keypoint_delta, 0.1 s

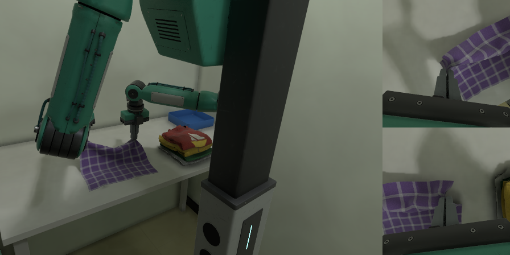R -205 501 1052, -5 100 7, 78 0 62, 2. L -389 484 940, 1 100 10, 99 0 -12, 2. Base. Camera 603, 3 38 92, 100 -9 0

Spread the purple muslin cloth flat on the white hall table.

R484521521509500496502500490 L486525524495502492504502491 B500500500
